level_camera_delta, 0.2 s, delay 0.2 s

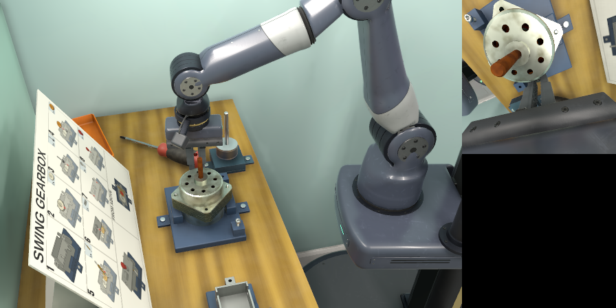R -81 707 819, 1 100 1, -100 1 -7, 10. Base. Camera 791, -1 63 77, 100 1 0

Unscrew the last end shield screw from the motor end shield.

R496500499500425500497 B500500500
